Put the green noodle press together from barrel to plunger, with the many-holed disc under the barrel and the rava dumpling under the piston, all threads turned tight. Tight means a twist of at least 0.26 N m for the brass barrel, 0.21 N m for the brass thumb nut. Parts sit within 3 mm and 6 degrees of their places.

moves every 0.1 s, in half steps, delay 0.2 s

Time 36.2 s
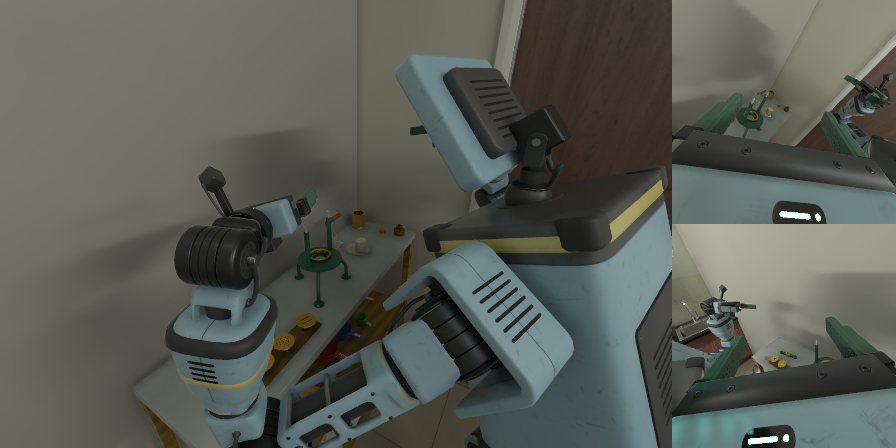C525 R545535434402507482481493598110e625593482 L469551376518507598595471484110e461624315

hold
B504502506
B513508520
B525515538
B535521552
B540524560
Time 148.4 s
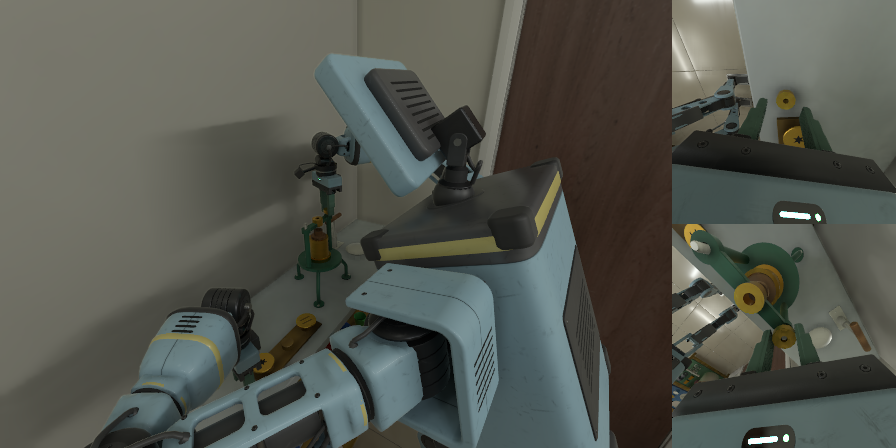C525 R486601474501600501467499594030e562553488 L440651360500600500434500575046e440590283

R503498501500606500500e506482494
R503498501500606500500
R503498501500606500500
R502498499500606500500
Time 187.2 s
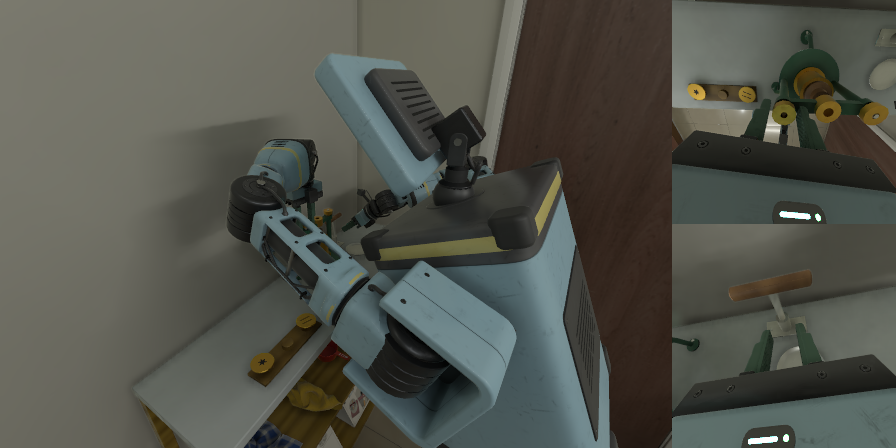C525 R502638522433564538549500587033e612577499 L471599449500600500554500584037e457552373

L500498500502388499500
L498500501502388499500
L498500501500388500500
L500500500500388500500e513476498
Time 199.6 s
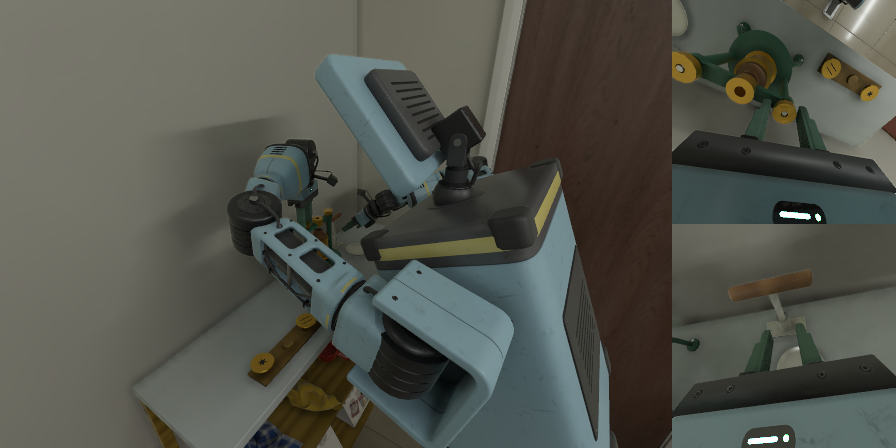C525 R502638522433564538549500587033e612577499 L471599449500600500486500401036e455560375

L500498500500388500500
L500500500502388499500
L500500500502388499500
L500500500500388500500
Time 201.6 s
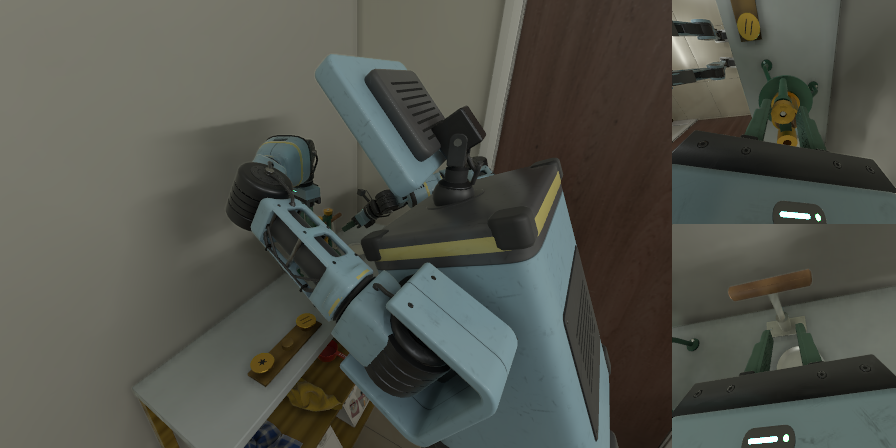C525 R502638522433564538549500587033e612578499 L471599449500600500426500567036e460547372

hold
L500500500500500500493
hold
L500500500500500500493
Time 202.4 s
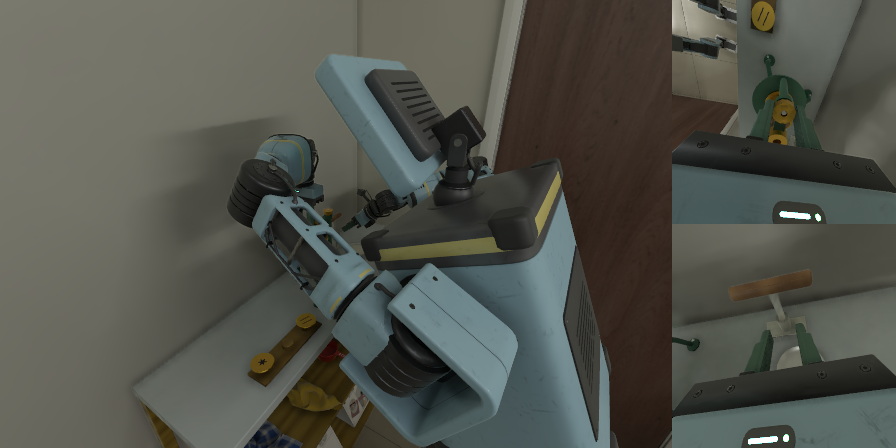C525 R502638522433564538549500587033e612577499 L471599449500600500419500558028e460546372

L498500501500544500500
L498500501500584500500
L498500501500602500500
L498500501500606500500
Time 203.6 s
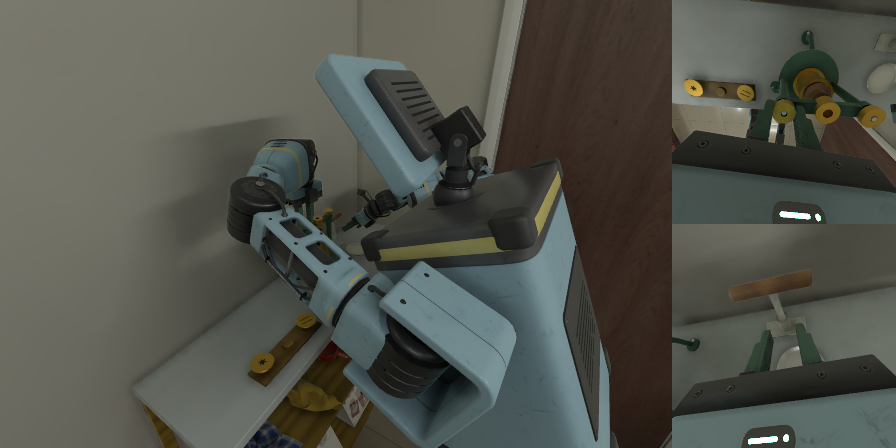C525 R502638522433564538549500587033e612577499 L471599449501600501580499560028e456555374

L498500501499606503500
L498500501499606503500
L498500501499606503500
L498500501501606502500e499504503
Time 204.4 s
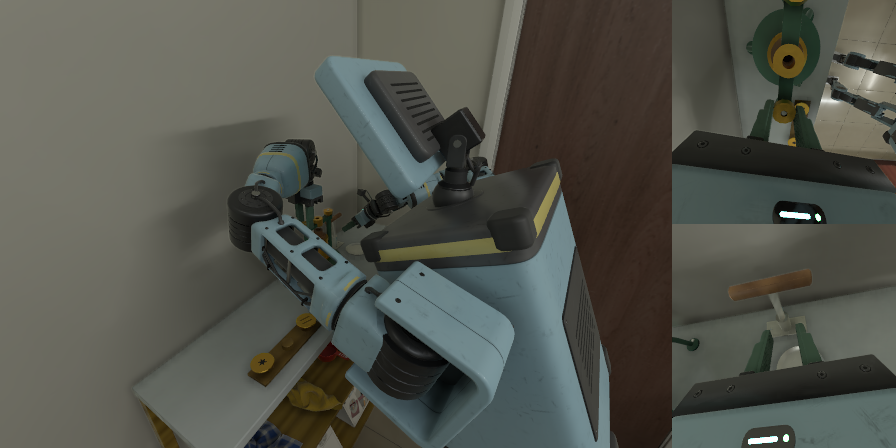C525 R502638522433564538549500587033e612578499 L471599449501600500568499427028e455559374

L500500500500606500500
L500500500500606500500
L500500500500606500500
L500500500500606500500
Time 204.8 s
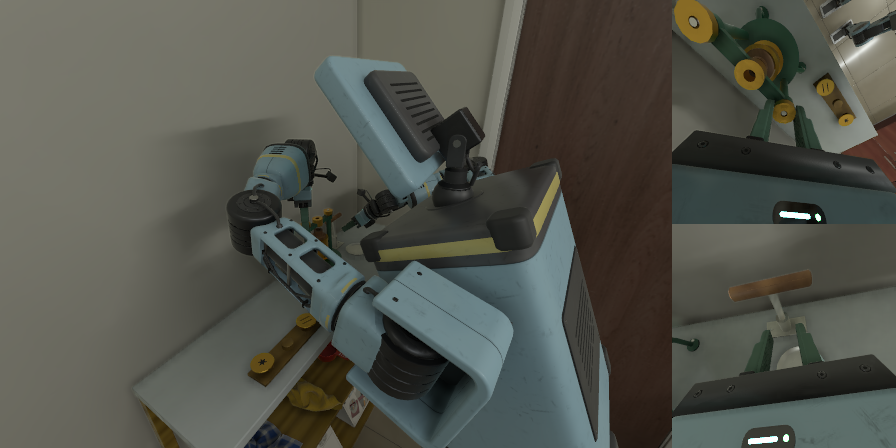C525 R502638522433564538549500587033e612578499 L471599449501600500486500401028e455561375

L500500500500606500500
L500500500500606500500
L500500500500606500500
L500500500500600500500
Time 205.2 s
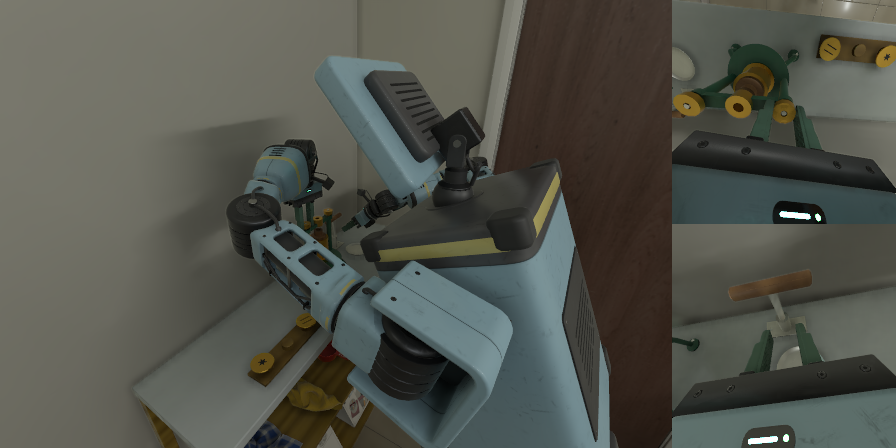C525 R502638522433564538549500587033e612578499 L471599449501600500420501440028e455563376

L500500500500564500500
hold
hold
hold
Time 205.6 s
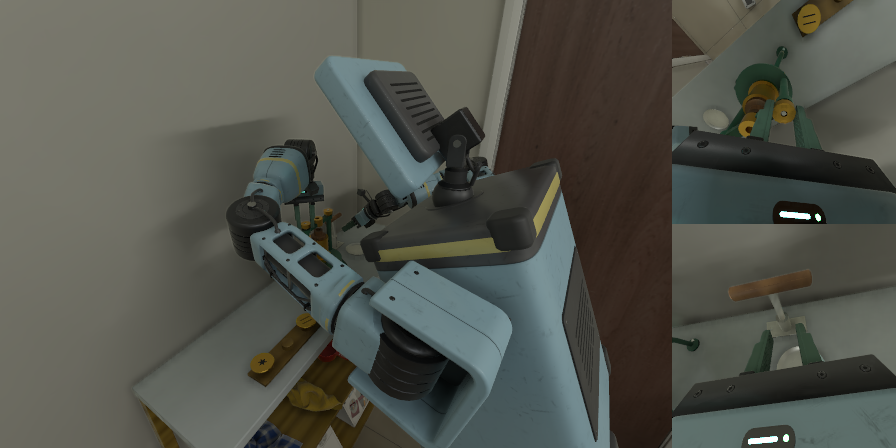C525 R502638522433564538549500587033e612578499 L471599449501600500401501483028e455564376

L500500500500486500510
L500500500500468500508
L500500500500436500500e502488499
L500500500500406500500
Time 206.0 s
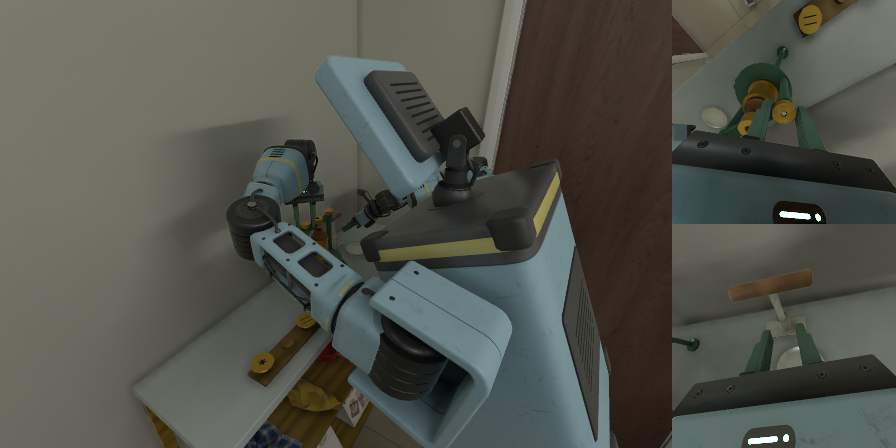C525 R502638522433564538549500587033e612578499 L471599449501600500404501472036e455564376

L498498501501390502500
L500500500500388500500
L500500500500388500500
L500500500500388500500
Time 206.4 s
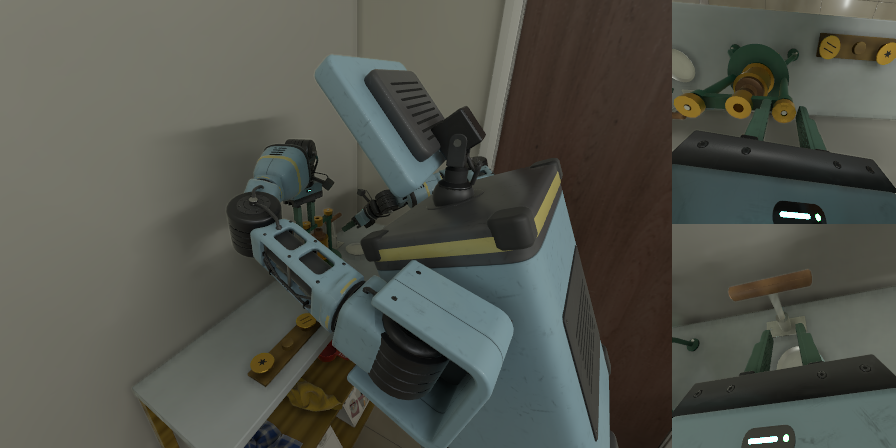C525 R502638522433564538549500587033e612578499 L471599449500600500449500414036e455562375

L500500500502388499500
L500500500502388499500
L500500500500388500500
L500498500500388500500
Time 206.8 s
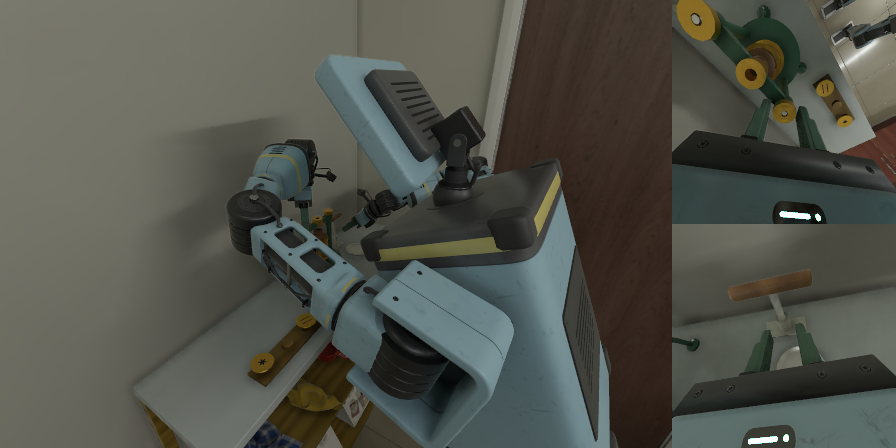C525 R502638522433564538549500587033e612578499 L471599449501600500528500404036e455560375

L500500500500388500500e503486498
L500500500500388500500
L500500500501388502500
L500500500501388502500
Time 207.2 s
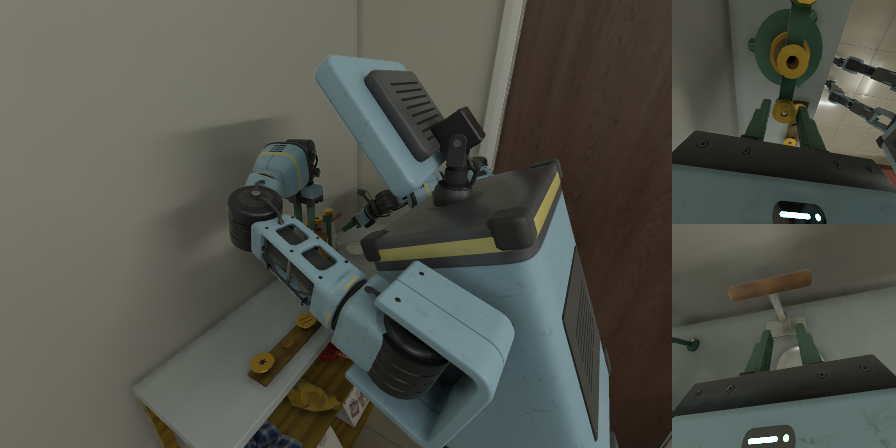C525 R502638522433564538549500587033e612578499 L471599449501600500590499456036e456558374

L500500500500388500500
L500498500502388499500
L500500500502388499500
L500500500500388500500e507480496
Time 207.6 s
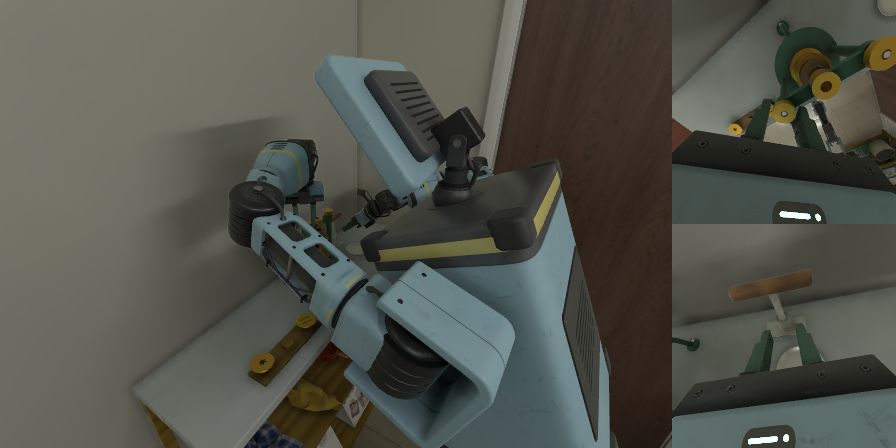C525 R502638522433564538549500587033e612578499 L471599449500600500593500536036e456556374

L500500500500388500500
L500498500500388500500
L500500500500388500500
L498500501500390500500
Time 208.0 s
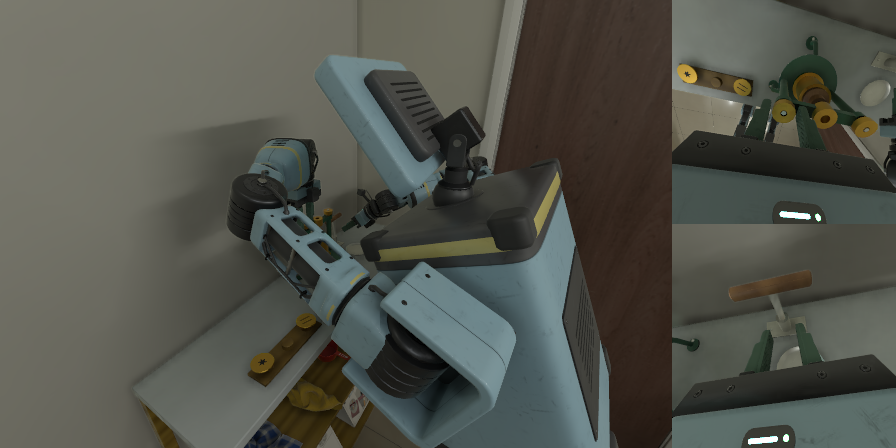C525 R502638522433564538549500587033e612578499 L471599449500600500536500593036e457552373

L498500501502390499500
L500500500502388499500
L499498498500388500500
L502500499500396500500
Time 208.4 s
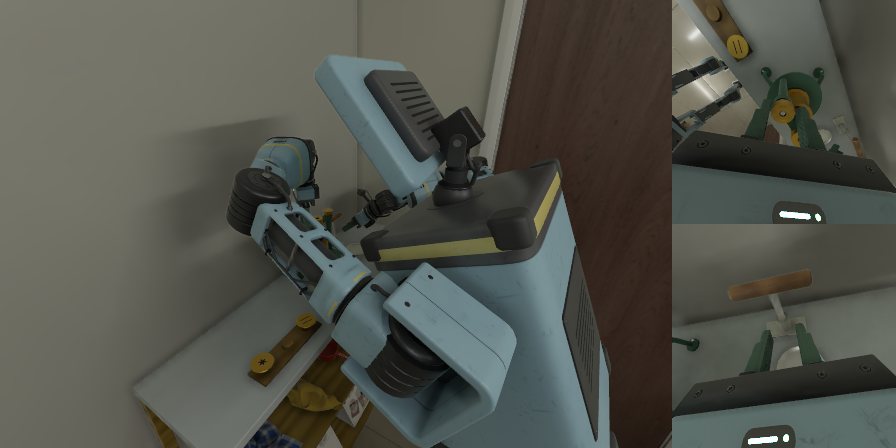C525 R502638522433564538549500587033e612578499 L471599449501600501456500590036e458549373

L500500500500434500500
L500500500500476500500
L498500501500496500500
L500500500500500500493
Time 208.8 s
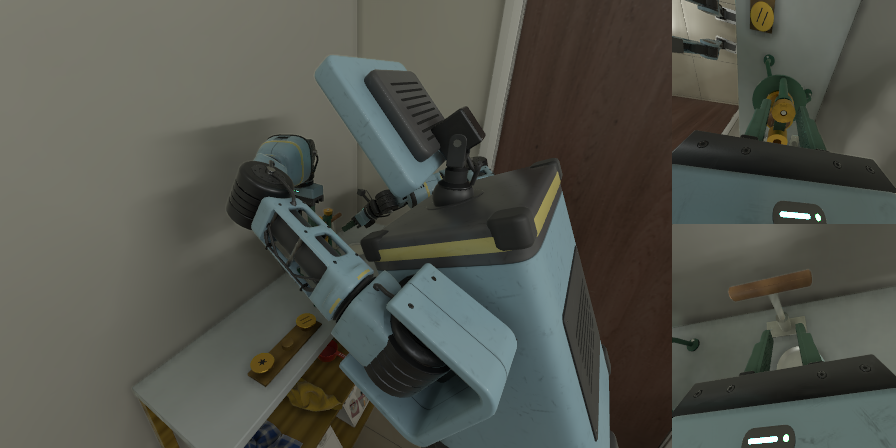C525 R502638522433564538549500587033e612578499 L471599449500600500418500558036e460547372

hold
L498500501500500500493
hold
L498500501500508500493
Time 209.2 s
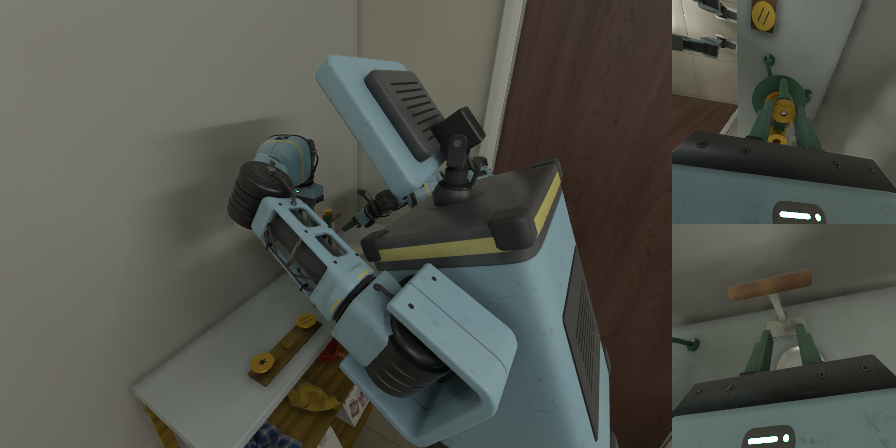C525 R502638522433564538549500587033e612578499 L471599449500600500418500558028e460547373

L498500501500544500504
L498500501500584500500
L498500501500602500500
L498500501500606500500
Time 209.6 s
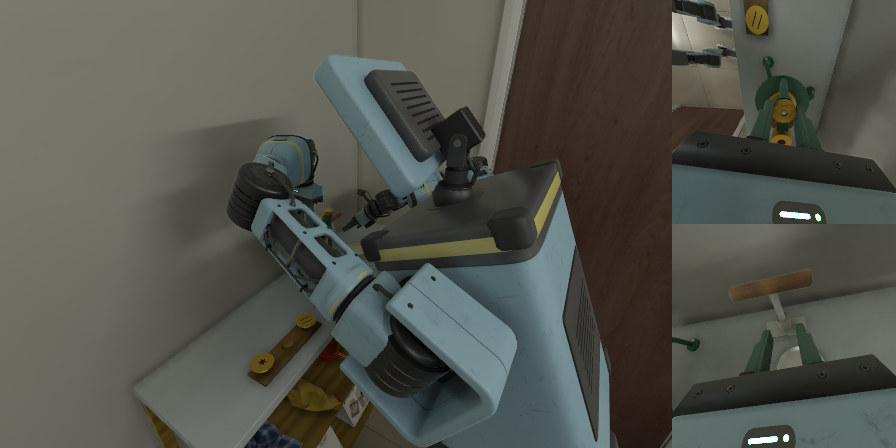C525 R502638522433564538549500587033e612578499 L471599449500600500440500580028e459549373

L498500501498608501500
L498500501498608501500e498508501
L498500501498606501500
L498500501498606501500
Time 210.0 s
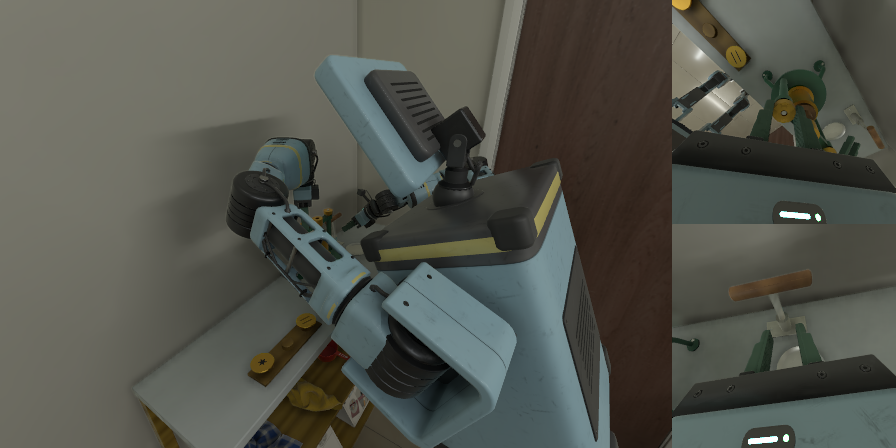C525 R502638522433564538549500587033e612578499 L471599449501600500505500600028e458551373

L498500501498606501500
L498500501498606501500
L498500501498606501500
L498500501499606503500
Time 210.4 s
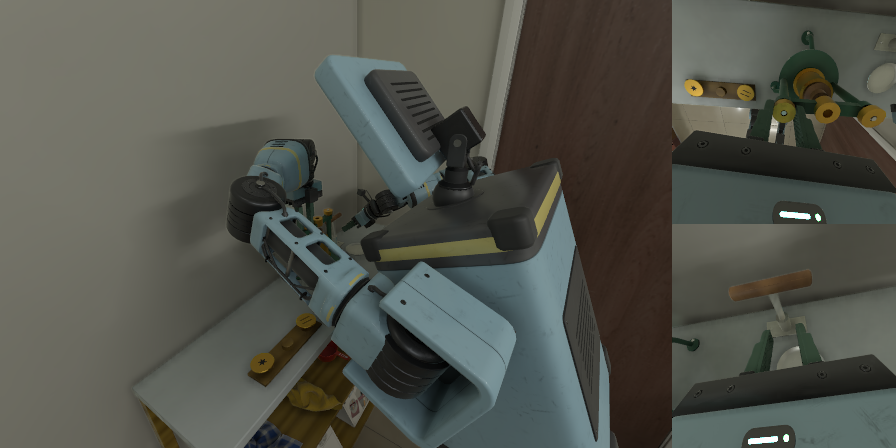C525 R502638522433564538549500587033e612578499 L471599449501600500580499560028e456555374

L498500501499606503500
L500500500499608503500
L500500500501608502500
L500500500501606502500
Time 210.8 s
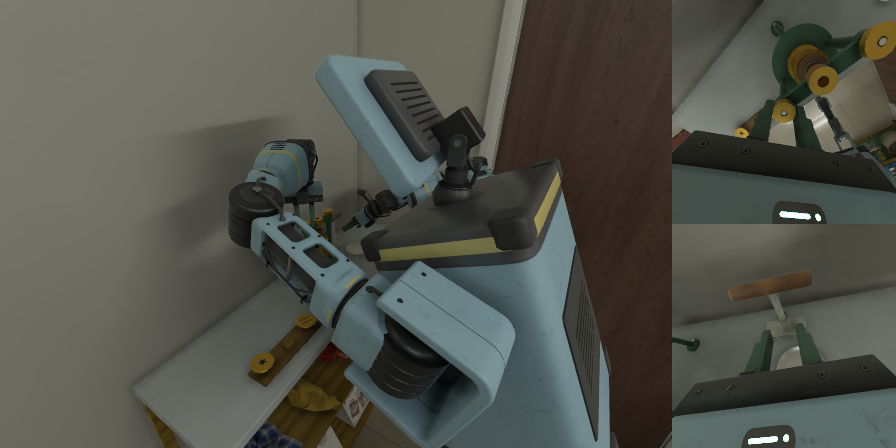C525 R502638522433564538549500587033e612578499 L471599449501600500599499486028e456557374

L498500501501606502500
L498500501501608502500
L500500500501606502500
L500500500501606502500
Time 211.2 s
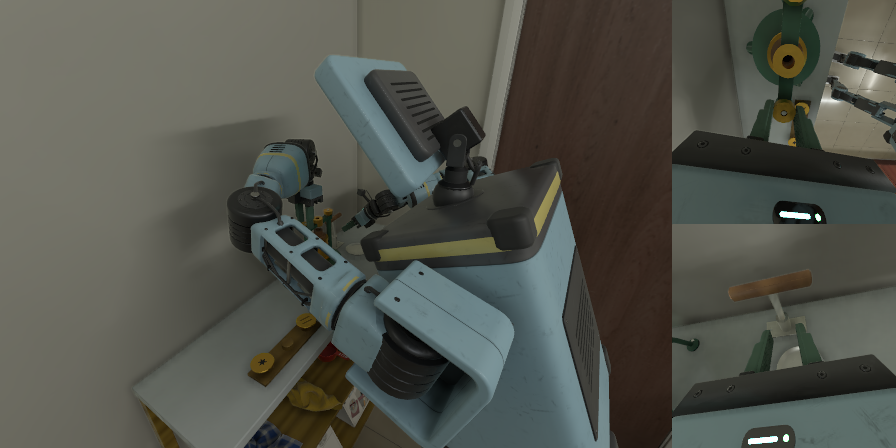C525 R502638522433564538549500587033e612578499 L471599449501600500560500420028e455560375

L500500500501606502500
L500500500500608500500
L500500500500608500500
L500500500500606500500
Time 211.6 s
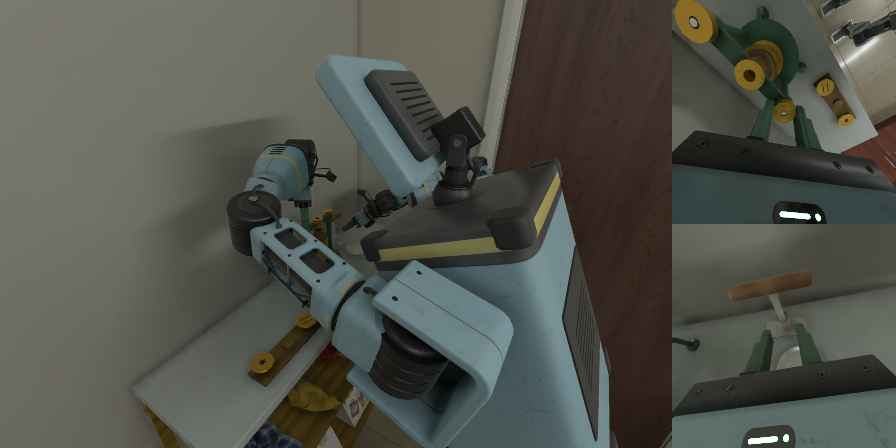C525 R502638522433564538549500587033e612578499 L471599449501600500485500401028e455562375

L500500500500606500500
L500500500500606500500
L500500500500606500500
L500500500500600500500
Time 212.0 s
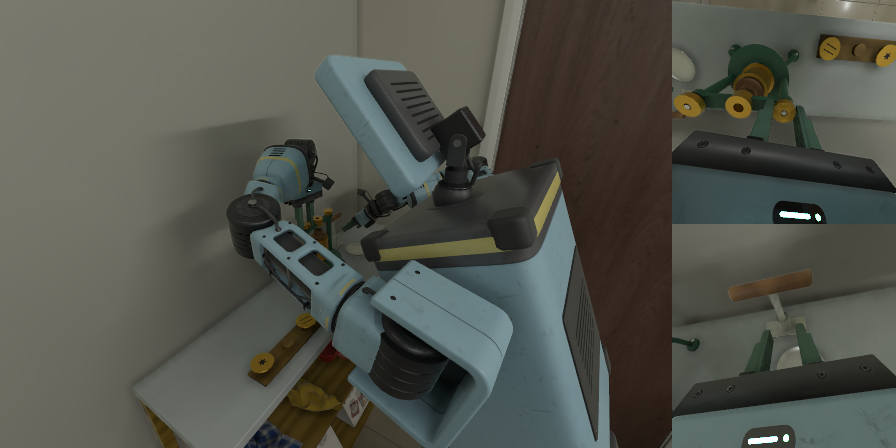C525 R502638522433564538549500587033e612578499 L471599449501600500420501440028e455563376

L500500500500564500500
hold
hold
hold
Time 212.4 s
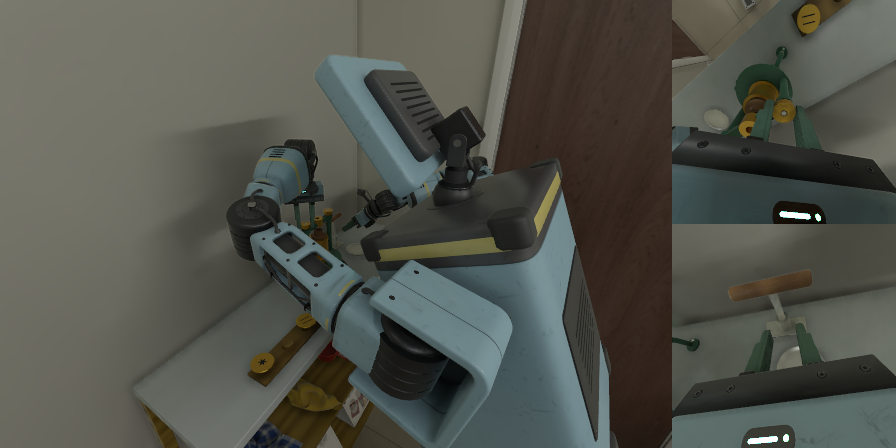C525 R502638522433564538549500587033e612578499 L471599449501600500401501484028e455564376

L500500500500486500510
L500500500500468500508e501490497
L500500500500436500500
L500500500501406502500
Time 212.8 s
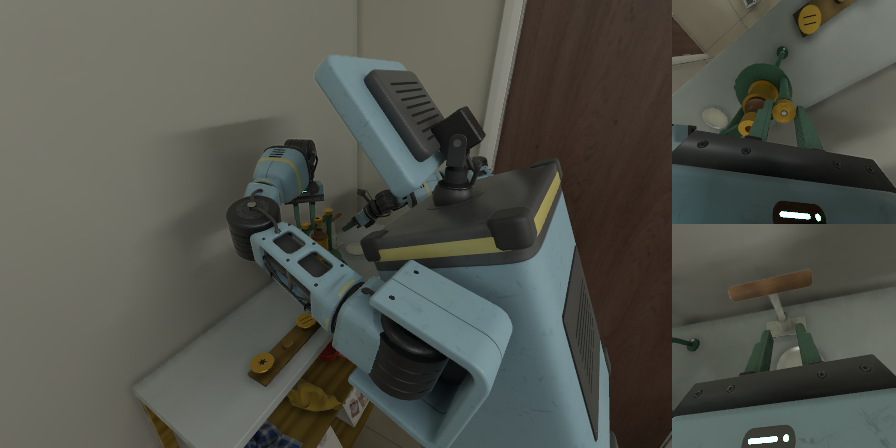C525 R502638522433564538549500587033e612578499 L471599449501600500403501477037e455564376

L498502501500390500500
L498498501500388500500
L500498500500388500500
L502500499500388500500
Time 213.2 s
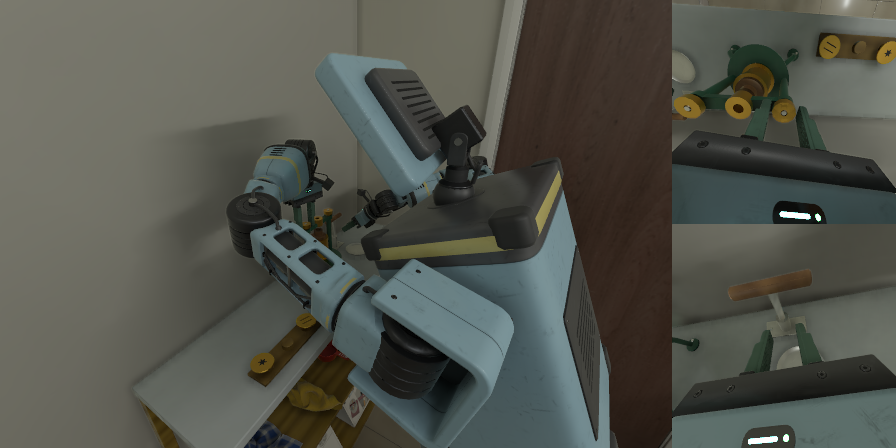C525 R502638522433564538549500587033e612577499 L470599449500600500448500415036e455562375

L500500500502388499500
L500500500503388501500
L500500500500388500500
L500500500500388500500e503484498
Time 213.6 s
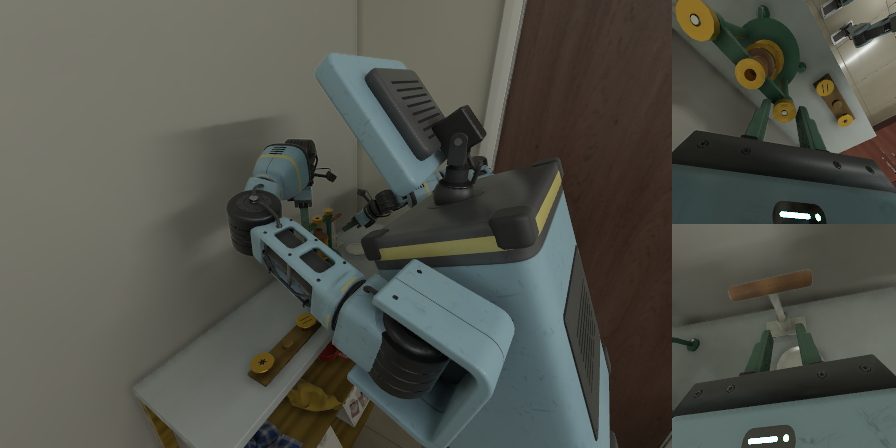C525 R502638522433564538549500587033e612577499 L471599449500600501528501404036e455561375

L500500500500388500500
L500498500500388500500
L500502500500388500500
L501500502501388502500
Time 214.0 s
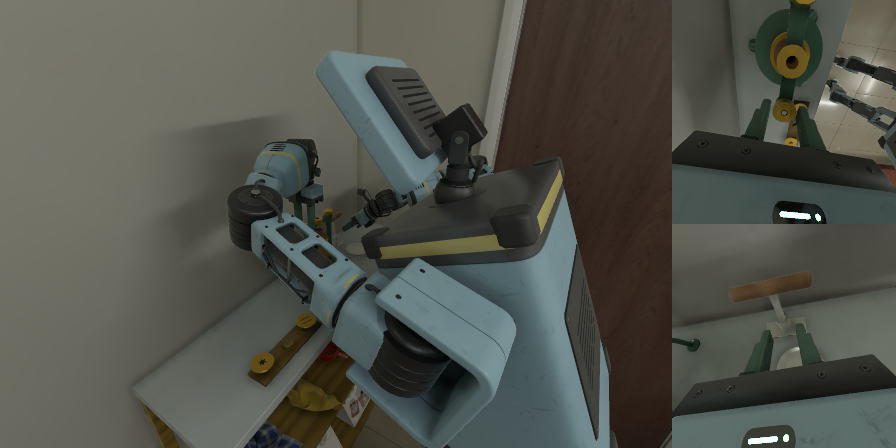C525 R502638522433564538549500587033e612577499 L471599449501600500589499455036e456558374

L500500500502390499500
L500498500502390499500
L500498500500388500500e507480496
L500500500500388500500
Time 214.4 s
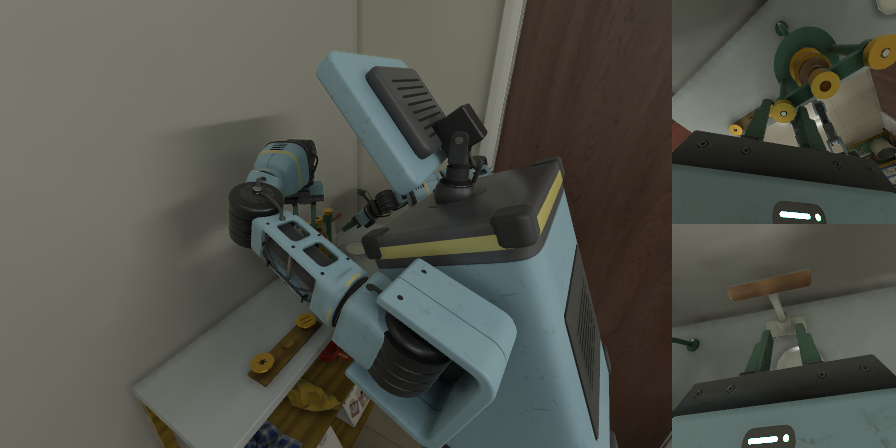C525 R502638522433564538549500587033e612577499 L471599449501600500594499535036e456556374

L500500500500388500500
L500496500500388500500
L500502500500388500500
L500500500500388500500
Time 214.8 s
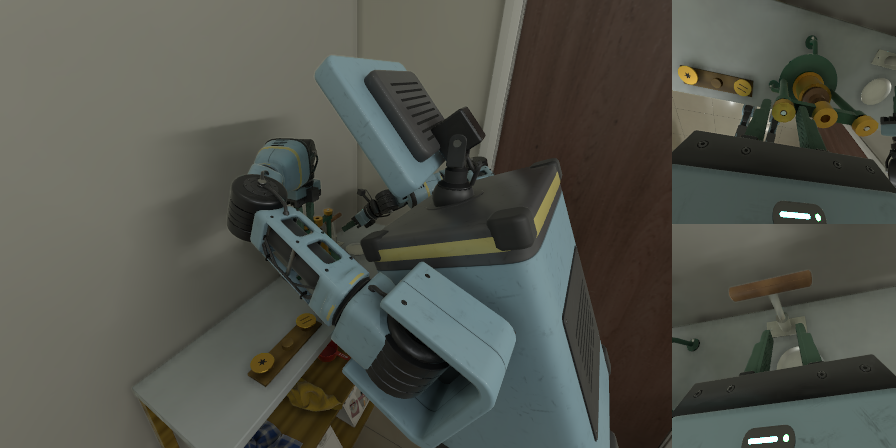C525 R502638522433564538549500587033e612578499 L471599449501600500538500593036e457553373

L500500500500388500500
L500500500501388502500
L500500500501388502500
L500498500502396499500
